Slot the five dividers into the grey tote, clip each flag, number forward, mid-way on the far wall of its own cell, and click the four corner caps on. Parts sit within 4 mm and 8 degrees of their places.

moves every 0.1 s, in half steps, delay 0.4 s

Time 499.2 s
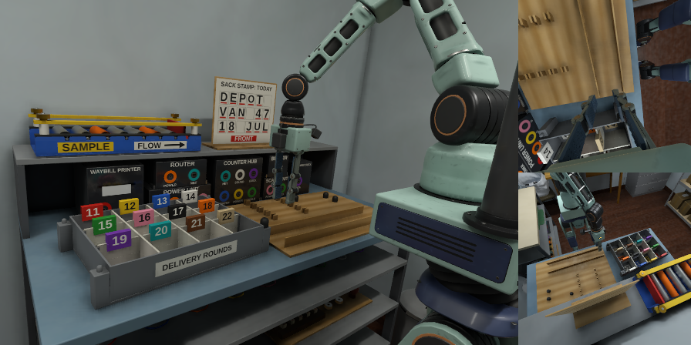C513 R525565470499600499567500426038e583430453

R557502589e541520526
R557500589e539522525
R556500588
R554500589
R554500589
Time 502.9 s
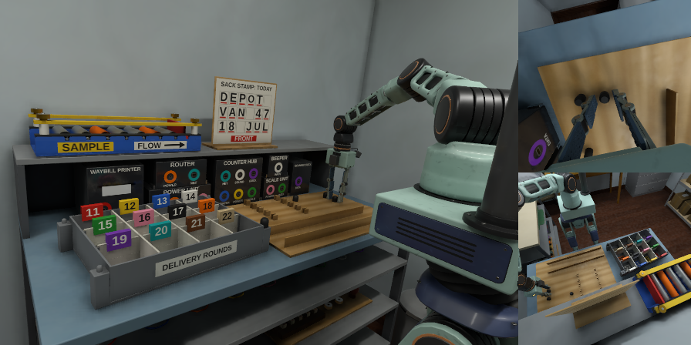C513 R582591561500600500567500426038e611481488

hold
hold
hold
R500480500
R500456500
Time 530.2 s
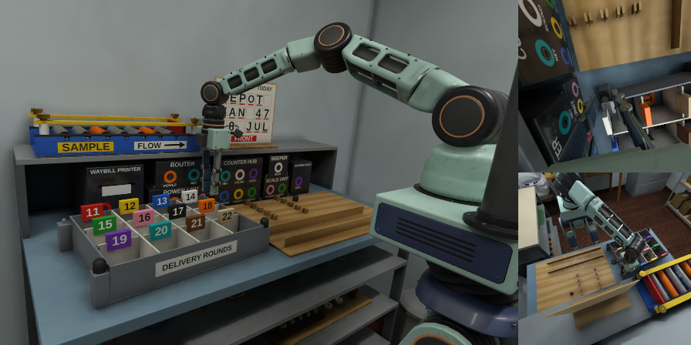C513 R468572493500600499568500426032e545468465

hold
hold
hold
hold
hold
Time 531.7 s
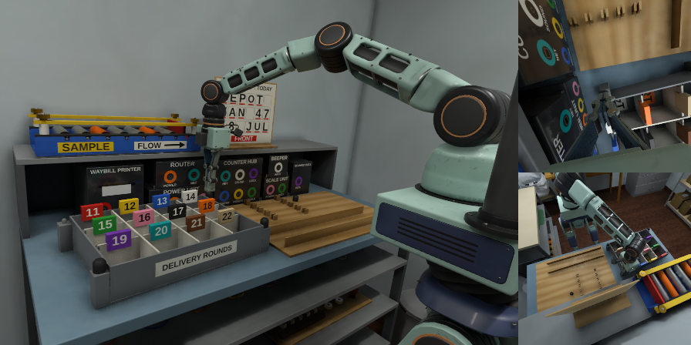C513 R468573493499600500567500426000e544469466

R500522500
R500508500
R500498500
R500492500500500500531
R500490500
hold
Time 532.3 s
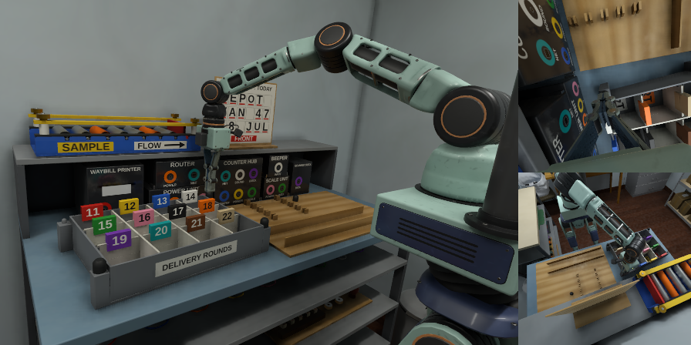C513 R468573493500600499567500426000e545469466

hold
hold
hold
R500502500
R500508500
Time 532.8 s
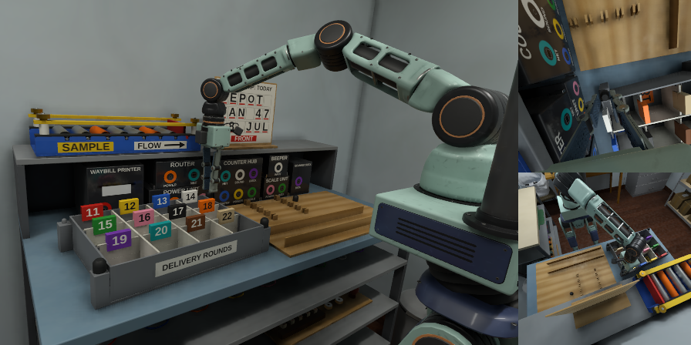C513 R468571493500600499567500426037e545468465

R500516500
R500520500
R500520500
R500514500
R500508500
R500504500
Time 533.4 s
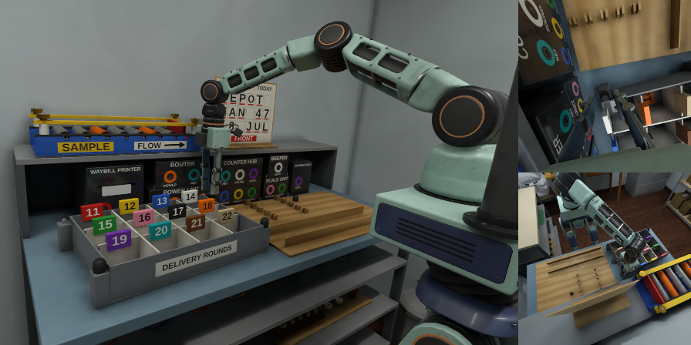C513 R468573493500600499567500426037e544469466

hold
hold
R500500500500500500463
hold
hold
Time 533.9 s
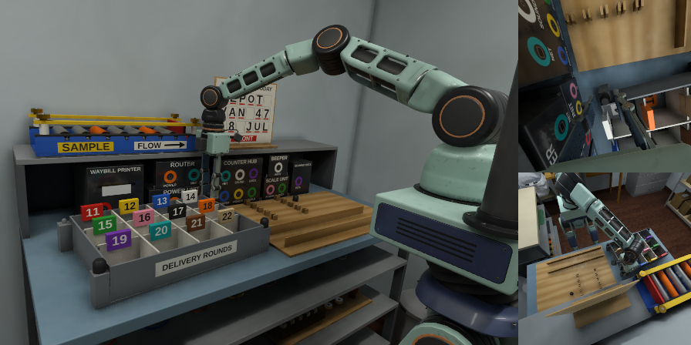C513 R468576493500600499567500426037e544470466

hold
hold
hold
hold
hold
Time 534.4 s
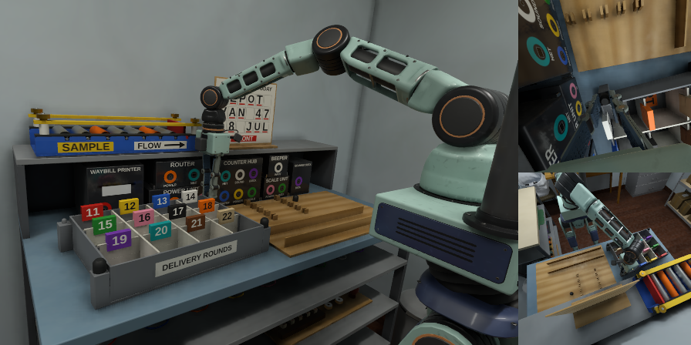C513 R468576493500600499567500426021e544470466

R498498501
R498496501
hold
hold
hold
R500500500
hold
hold
hold
R500500500500500500516
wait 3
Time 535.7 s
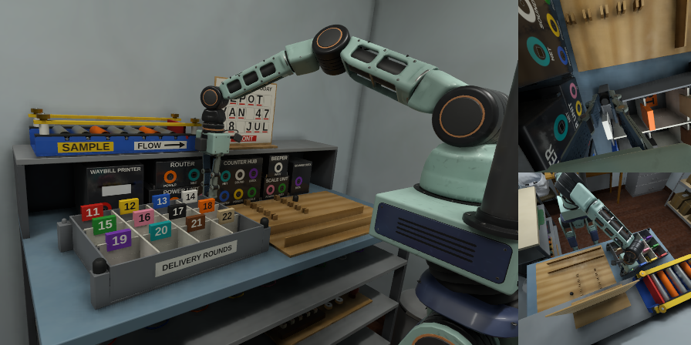C513 R468576493500600500568500426021e544470466

hold
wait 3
R500478500
R502458503
R517448513
R536452527
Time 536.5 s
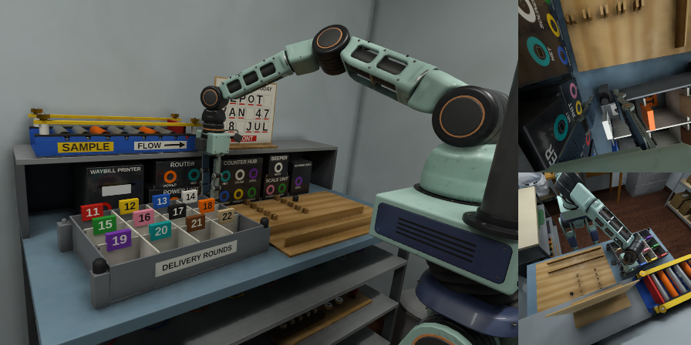C513 R468576493500600500568500426037e544470466

R558470546
R575490559
R580500563
R580500563
R580500563
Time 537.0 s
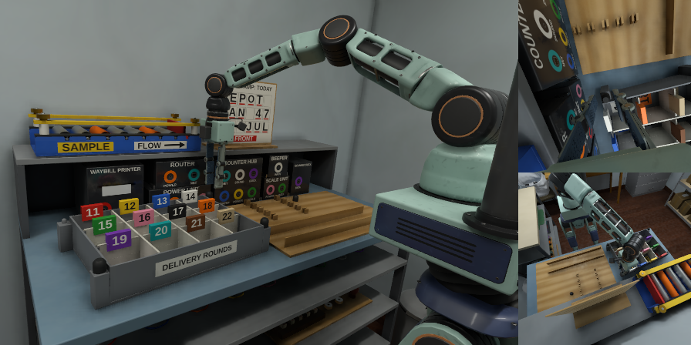C513 R473565497499600500568500426037e551462467

R580500563
R580502563e553502523
R580500563e553504523
R580500563
R580500563
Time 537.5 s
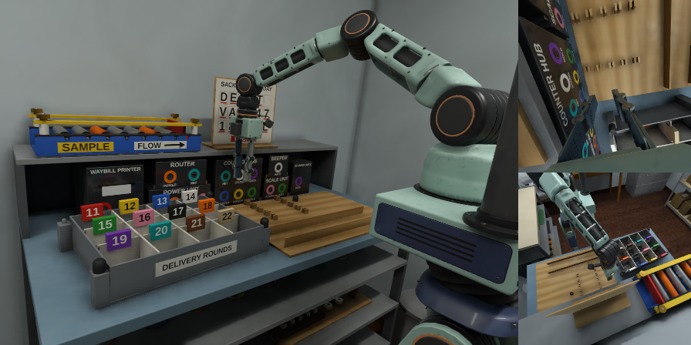C513 R495565514499600500568500426037e566458473

R580500563
R580500563
R580500563
R579504561
R574524557
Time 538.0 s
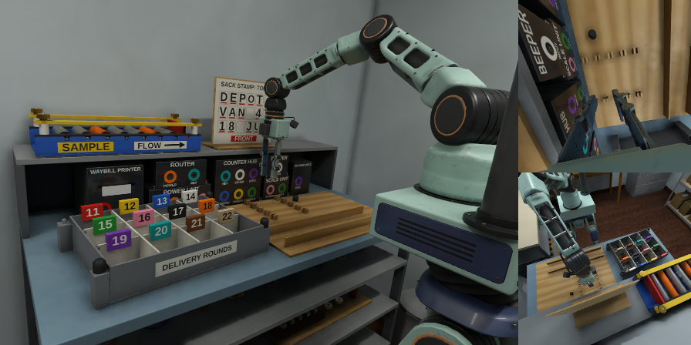C513 R518565532499600499568500426037e580460478

R563544550
R539558532502500499500
R517562515
R505550504
R500534500
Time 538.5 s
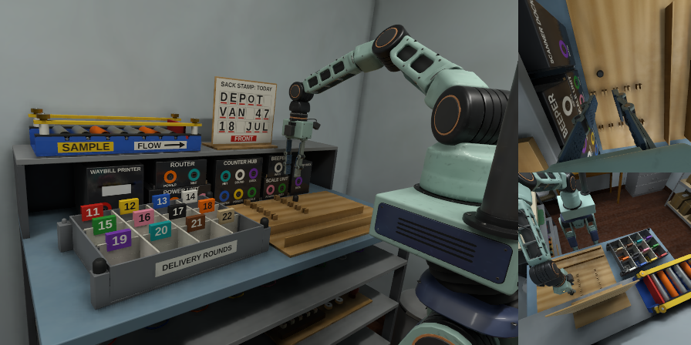C513 R539568548499600499568500426037e589467483

R499516498
hold
hold
hold
hold
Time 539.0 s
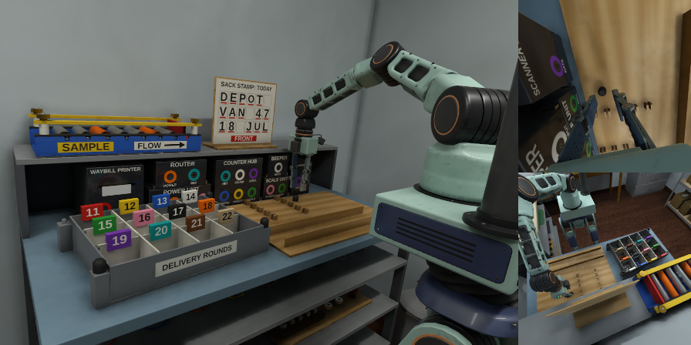C513 R543581551500600500568500426037e589473486

R496514505
R494526509
R493532507e496532509
R498532504
R501530502
R498524501
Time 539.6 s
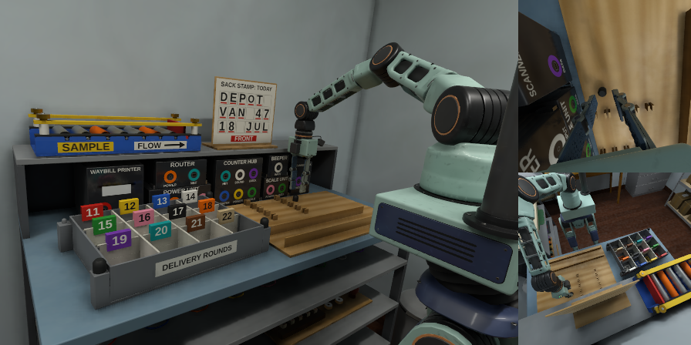C513 R543583552500600500567500426037e588476487

R497514499
hold
hold
R500500500500500500463
R500500500
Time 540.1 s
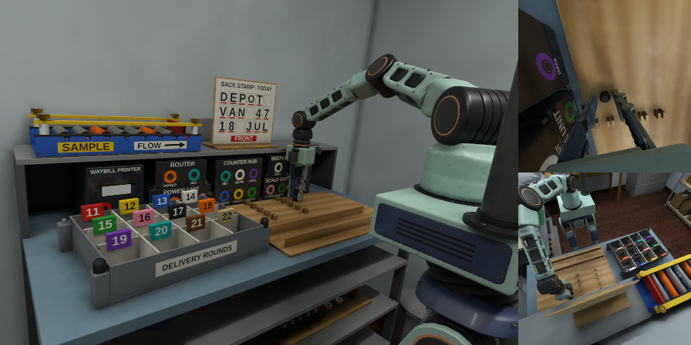C513 R542591552500600500567500426037e587481488

hold
hold
hold
hold
hold
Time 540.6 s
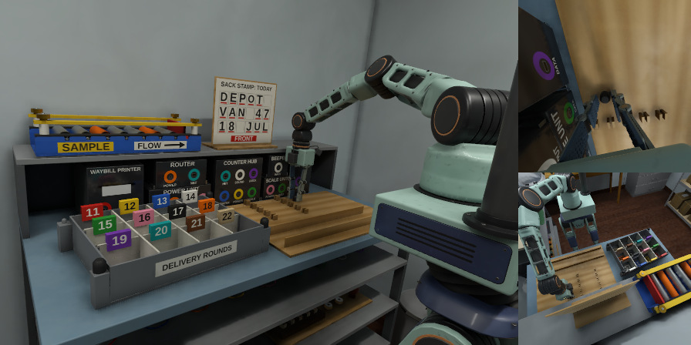C513 R542591552500600500567500426022e587481488

hold
R500484500
R500464500
R502444499
R500432500
R500420500
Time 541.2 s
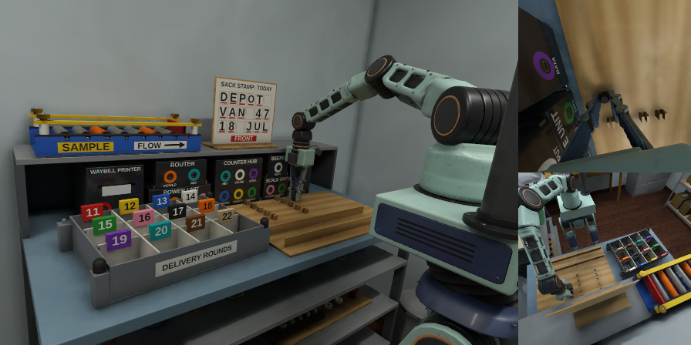C513 R542590552500600500567500426021e587480488

R502414496
R510428486
R518450477
R520476475
R517492478
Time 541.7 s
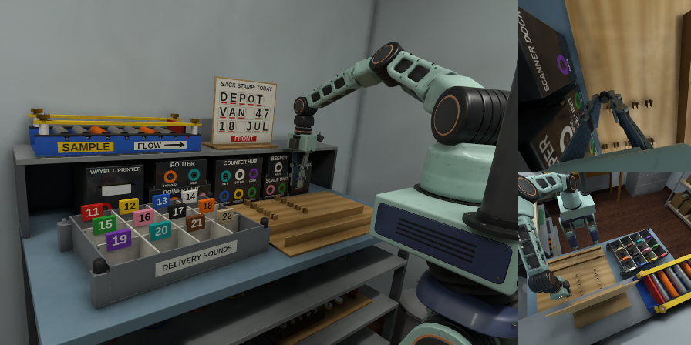C513 R542573552500600500568500426021e589469484

R510502486
hold
hold
hold
hold
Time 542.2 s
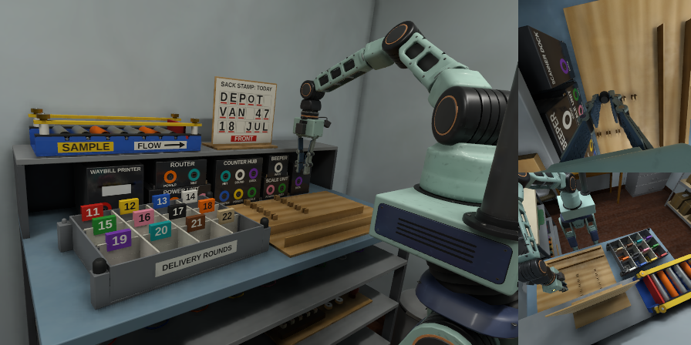C513 R546564547500600500568500426021e594460480

B500503500
B500508500
B500513500
B499518500
B499522500
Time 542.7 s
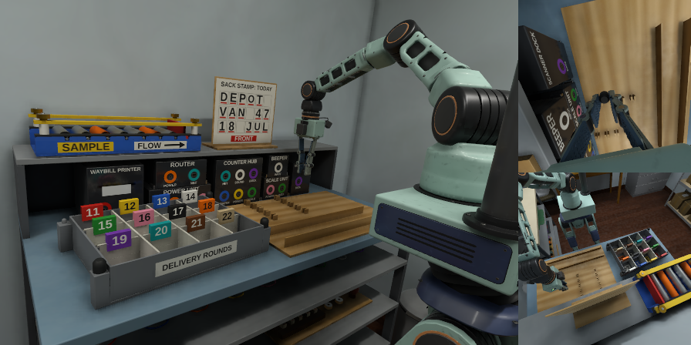C513 R546564546500600500568500426021e594460480

B499526500
B500530500
B500533500
B499534500
B499535500
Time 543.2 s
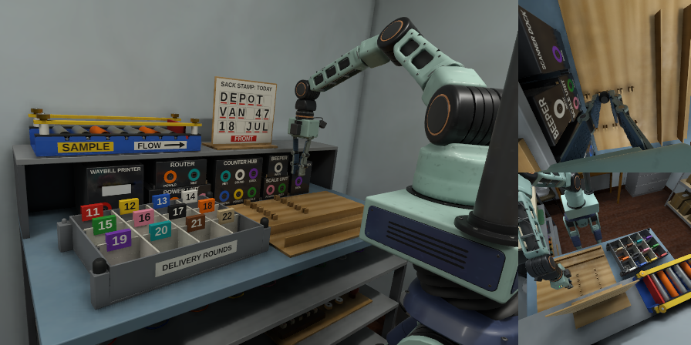C513 R538564540500600500568500426021e586460473

B499536500
B499536500
B499533500
B500531499
B500528499
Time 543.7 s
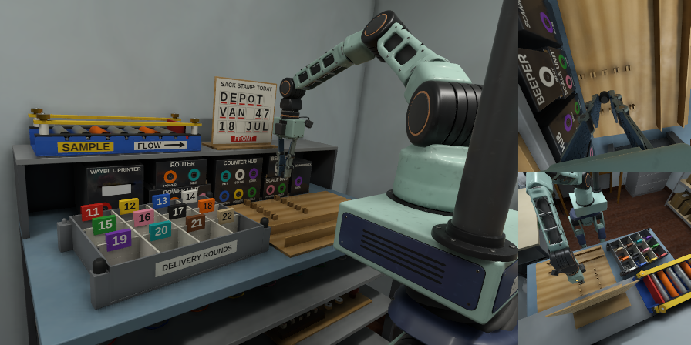C513 R523564528500600500568500426021e571460461

B499525500
B499521501
B500517500
B500511500
B500505500
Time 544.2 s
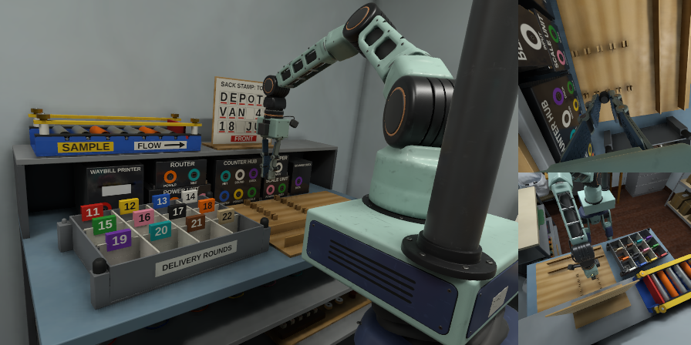C513 R510564517500600500567500426021e558460451

hold
hold
hold
hold
R486500490
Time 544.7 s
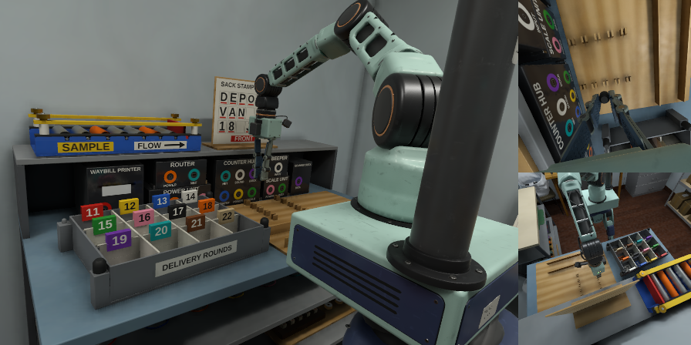C513 R506564514500600500567500426021e554460448

R472500478
R455500462
R441500452
R427500445
R417500437
